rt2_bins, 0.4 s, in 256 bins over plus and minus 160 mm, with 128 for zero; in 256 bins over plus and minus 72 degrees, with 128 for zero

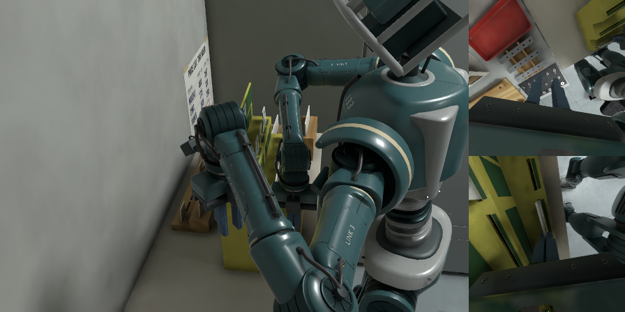R 230 81 99, -1 0 -100, -94 -33 1, 2. L 221 383 350, 0 0 -100, -43 -90 0, 20. Base. Camera -130 909 922, 44 -70 -56, -86 -50 -6

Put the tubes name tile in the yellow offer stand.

0 128 128 130 128 128 128 205 128 128 128 128 128 128 209 128 128 128
